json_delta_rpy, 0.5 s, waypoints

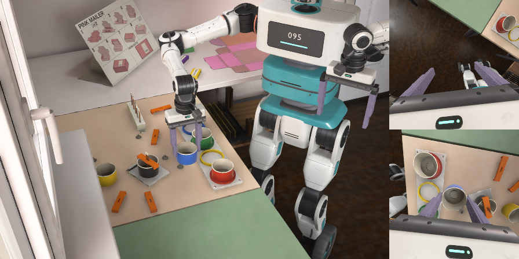R 525 -208 96, 1 0 -100, 80 -60 1, 74. L 358 257 298, 0 0 -100, 0 -100 0, 128. Base. Camera 1559 535 1079, -67 -46 -58, -55 84 -3

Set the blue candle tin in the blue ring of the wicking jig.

{"right": {"position": {"x": -171.8, "y": -92.6, "z": 26.1}, "rotation": {"roll": 0.0, "pitch": 0.8, "yaw": 0.0}, "grip": 0.53}, "left": {"rotation": {"roll": 0.1, "pitch": 0.0, "yaw": 0.0}}}
